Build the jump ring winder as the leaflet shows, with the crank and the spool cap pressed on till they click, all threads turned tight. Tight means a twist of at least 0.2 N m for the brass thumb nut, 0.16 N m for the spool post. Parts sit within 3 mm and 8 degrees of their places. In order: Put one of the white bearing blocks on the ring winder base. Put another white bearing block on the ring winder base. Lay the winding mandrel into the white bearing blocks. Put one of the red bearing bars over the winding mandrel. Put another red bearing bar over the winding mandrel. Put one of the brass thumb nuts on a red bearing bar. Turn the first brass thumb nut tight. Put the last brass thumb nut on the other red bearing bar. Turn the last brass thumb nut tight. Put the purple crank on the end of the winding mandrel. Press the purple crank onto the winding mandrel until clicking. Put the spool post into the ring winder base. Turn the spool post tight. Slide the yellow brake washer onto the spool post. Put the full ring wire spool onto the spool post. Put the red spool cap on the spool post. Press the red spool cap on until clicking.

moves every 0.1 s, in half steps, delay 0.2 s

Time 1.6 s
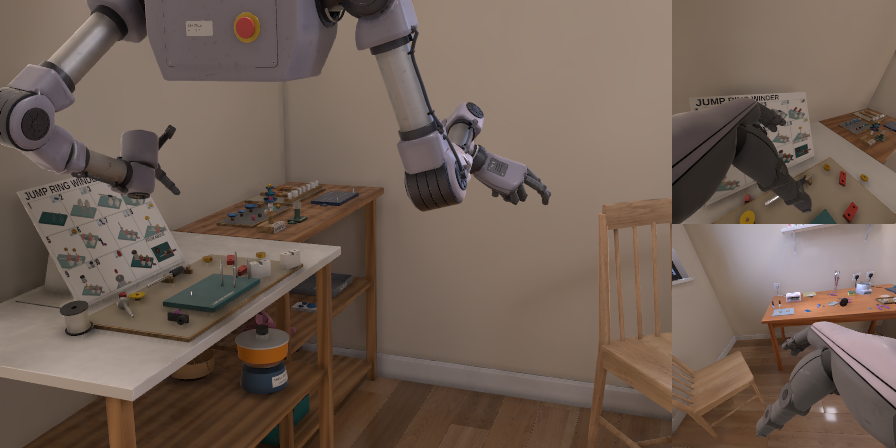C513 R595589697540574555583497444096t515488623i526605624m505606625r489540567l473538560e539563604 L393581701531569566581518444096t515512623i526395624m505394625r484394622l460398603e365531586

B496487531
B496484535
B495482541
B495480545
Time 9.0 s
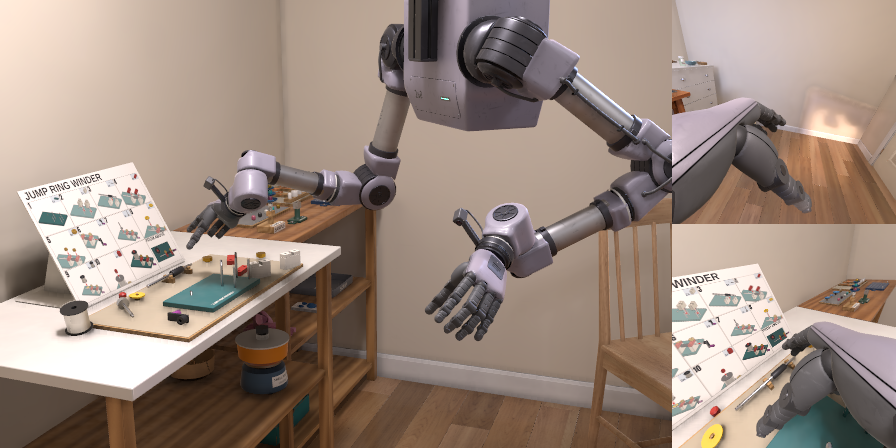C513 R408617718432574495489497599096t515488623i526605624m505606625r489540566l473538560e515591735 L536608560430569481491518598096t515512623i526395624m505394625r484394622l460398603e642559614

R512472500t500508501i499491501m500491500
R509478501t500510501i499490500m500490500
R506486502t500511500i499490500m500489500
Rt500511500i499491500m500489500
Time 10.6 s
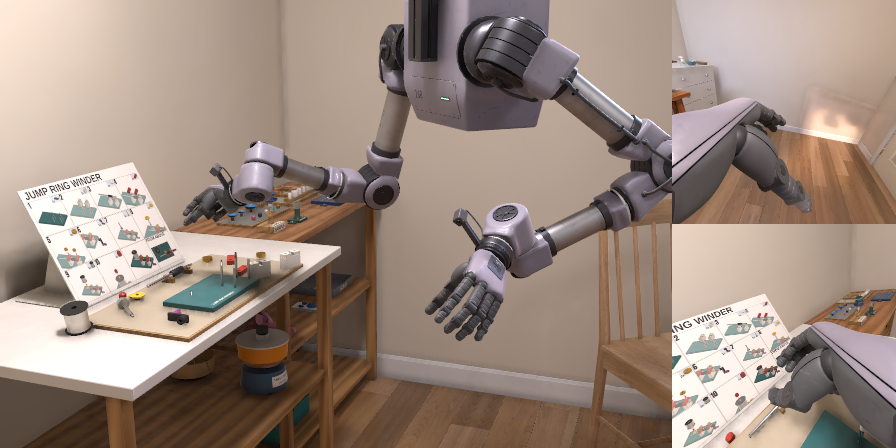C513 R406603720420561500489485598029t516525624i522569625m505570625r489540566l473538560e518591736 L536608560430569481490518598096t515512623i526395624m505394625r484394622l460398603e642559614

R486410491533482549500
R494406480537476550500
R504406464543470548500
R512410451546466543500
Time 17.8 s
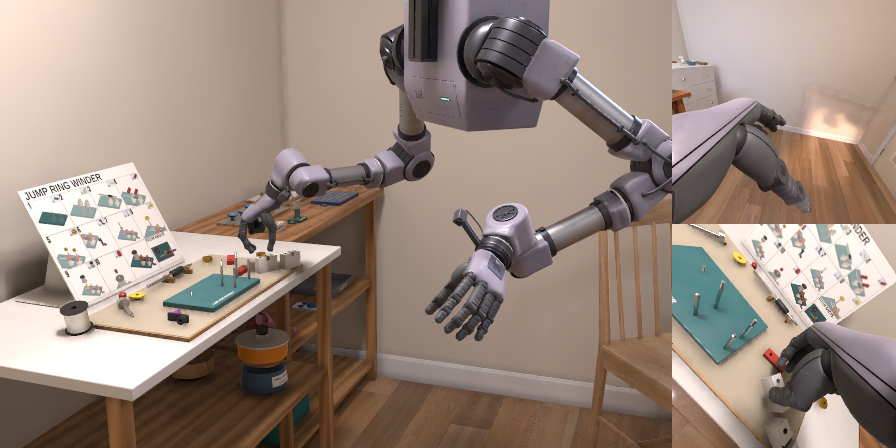C513 R445629742511599511403509523031t515524625i523570625m505569625r489540566l473538560e541579765 L536609560430569481490518598096t515512623i526395624m505394625r484394622l460398603e642559614

R499504502525570497500
R498512503521554497500
R501518506515536498500
R501514506508518498500
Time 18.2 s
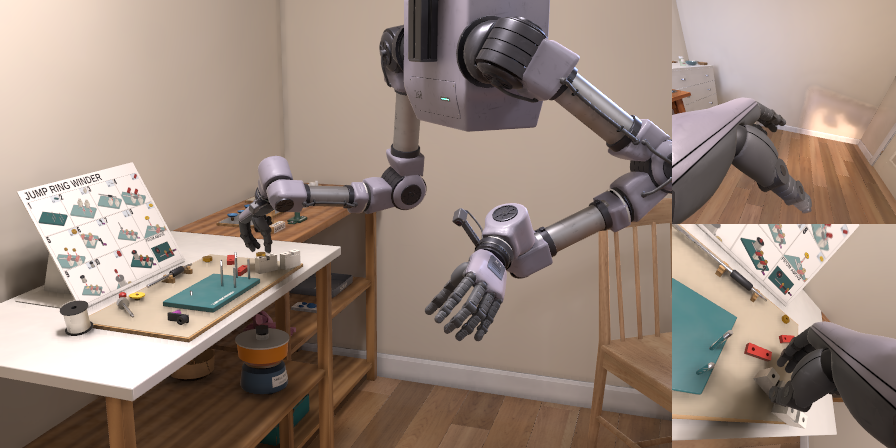C513 R445630743520596518427503568031t515524625i523570625m505569625r489540566l473538560e534592739 L536608560430569481490518598096t515512623i526395624m505394625r484394622l460398603e642559614

hold
hold
hold
R500492512500498500500
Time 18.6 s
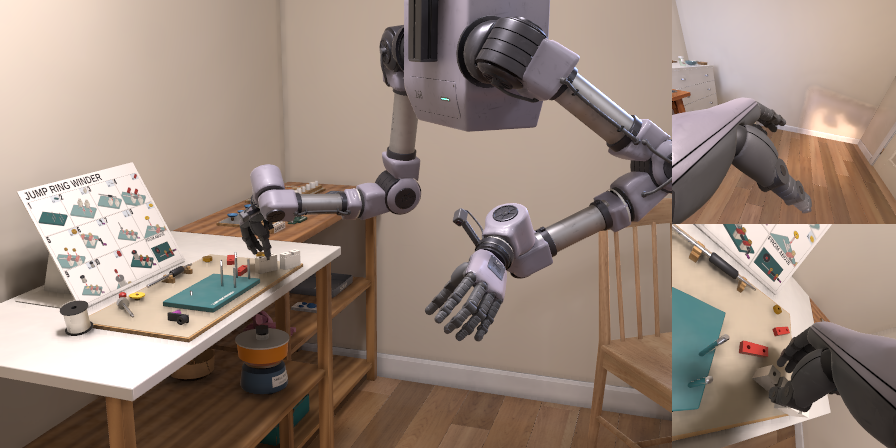C513 R446632744524595520436500576031t515524625i523570625m505569625r489540566l473538560e530593733 L536609560430569481490518598096t515512623i526395624m505394625r484394622l460398603e642559614

R501486522
R502496523500498500500
R504512517
R505516508
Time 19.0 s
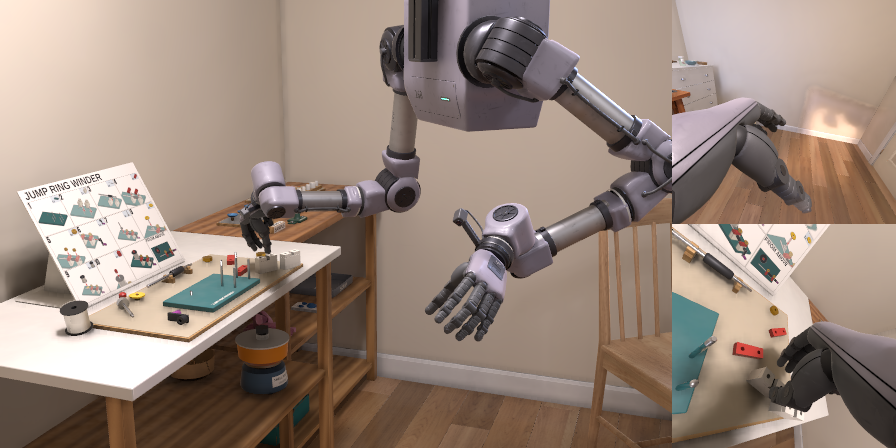C513 R446630747523595520435500576031t515524625i523570625m505569625r489540566l473538560e530592735 L536609560430569481491517598096t515512623i526395624m505394625r484394622l460398603e642559614

hold
hold
hold
R502514501
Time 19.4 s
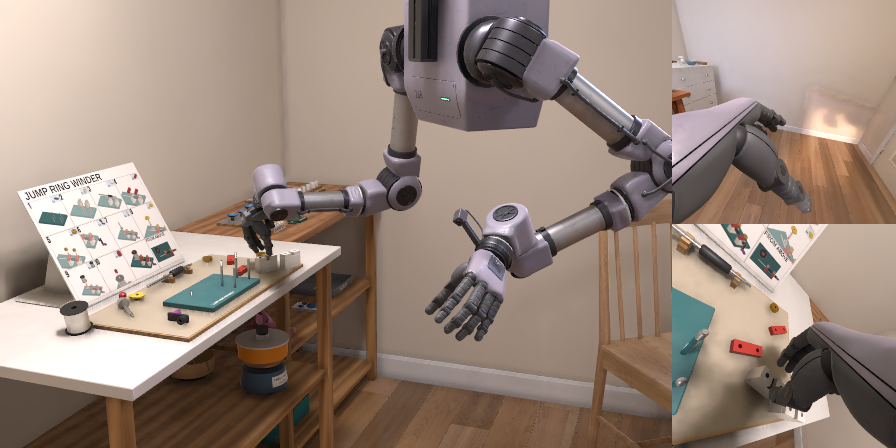C513 R446632748523595520435500576031t515524625i523570625m505569625r489540566l473538560e531592738 L536609560430569481490517598096t515512623i526395624m505394625r484394622l460398603e642559614

R503528502
R505534503
R503530502
R502518501
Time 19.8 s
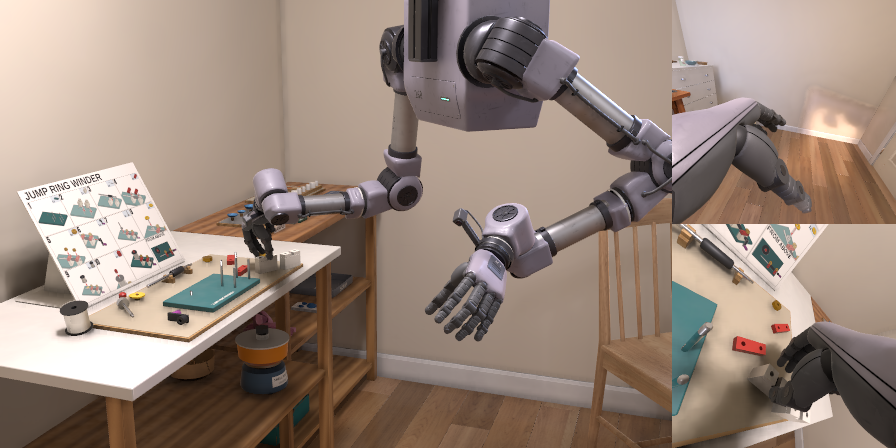C513 R447636748523595520435500576031t515524625i523570625m505569625r489540566l473538560e531592737 L536609560430569481490518598096t515512623i526395624m505394625r484394622l460398603e642559614

hold
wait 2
Rt500505500i500497500m500496500
Rt500506500i500495500m500495500
Rt500506500m500495500
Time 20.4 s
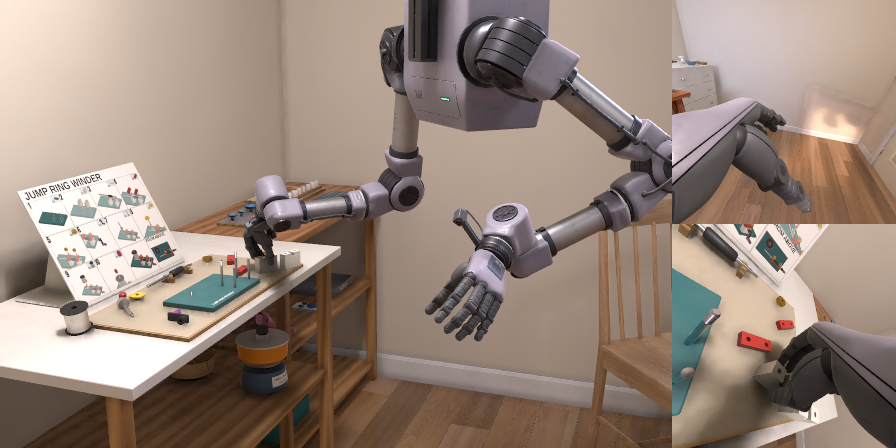C513 R447639749523595520435500576031t515524625i523570625m505569625r489540566l473538560e532592737 L536609560430569481490517598096t515512623i526395624m505394625r484394622l460398603e642559614

Rt500505500i500495500m500495500
Rt500505500i500495500m500495500
Rt499500500i500495500m500499500
Rt500505499i500498500m500498499
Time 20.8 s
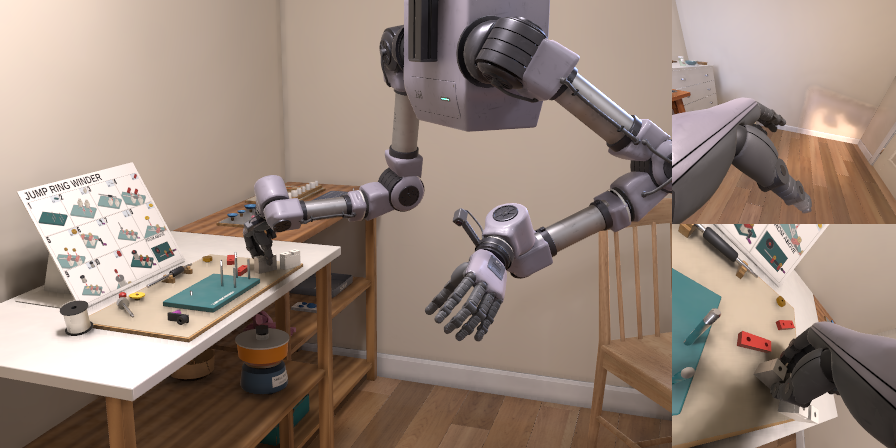C513 R447639749523595520435500576019t515530625i522565625m505564625r489540566l473538560e532592737 L536609560430569481490518598096t515512623i526395624m505394625r484394622l460398603e642559614

Rt501514495i500496498m500494497r500500498l500500498
Rt503522492i499493497m500491496r500500497
Rt503522492i499490497m500490496r500500497l500500497
R500484500499494502500t502520493i499489497m500489496r500500497
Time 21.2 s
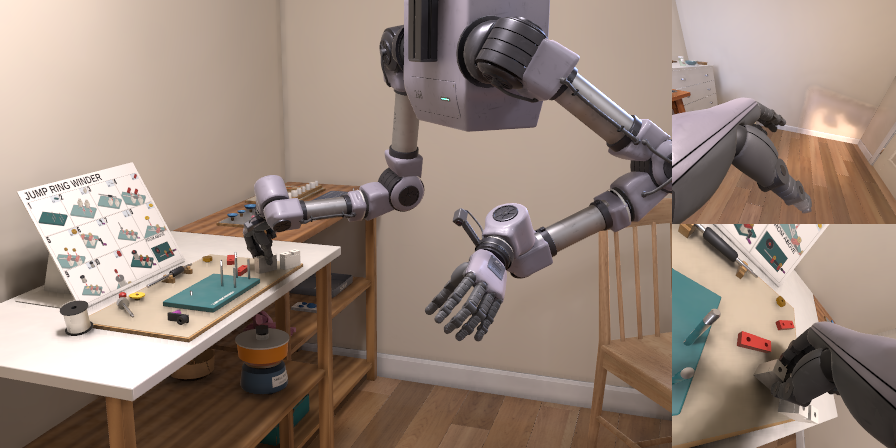C513 R447639749523595520435500576016t515531625i522563626m505562625r489540566l473538559e532592737 L536609560430569481490518598096t515512623i526395624m505394625r484394622l460398603e642559614

R502456501497484505500m500489495r500500497l500500498
R502430501491468511500i499489496r500500497l500500498
R501418498486448519500r500500497l500500498
R497420482485432524500
